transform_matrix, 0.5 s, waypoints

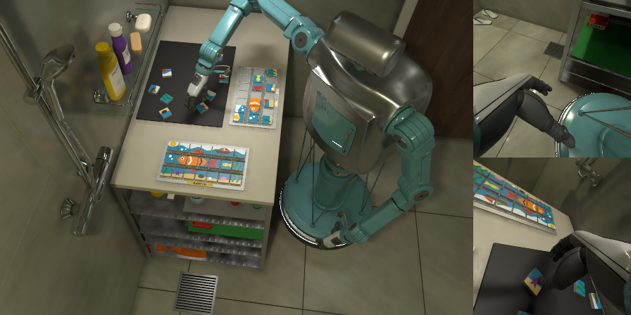R 434 -446 866, -1 0 -100, 97 23 0, 44, tips 15 17 124, 21 77 125, 4 76 125. L 213 190 472, -42 -51 -75, -87 -3 50, 96, tips 15 12 123, 21 -106 124, 4 -106 125. Base. Camera 954 572 2219, -31 -44 -84, -82 57 0
right matrix: -0.226 0.974 -0.006 0.434 0.974 0.226 0.004 -0.446 0.005 -0.005 -1.000 0.866; gripper: 0.044; thumb: 0.015 0.017 0.124; index: 0.021 0.077 0.125; middle: 0.004 0.076 0.125
left matrix: 0.281 -0.865 -0.415 0.213 -0.857 -0.031 -0.515 0.190 0.433 0.500 -0.750 0.472; gripper: 0.096; thumb: 0.015 0.012 0.123; index: 0.021 -0.106 0.124; middle: 0.004 -0.106 0.125
base: 0.000 0.000 0.000

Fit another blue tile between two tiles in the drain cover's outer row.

right matrix: 0.379 0.925 -0.002 0.475 0.925 -0.379 -0.005 -0.471 -0.005 0.000 -1.000 0.866; index: 0.021 0.076 0.125; middle: 0.004 0.076 0.126
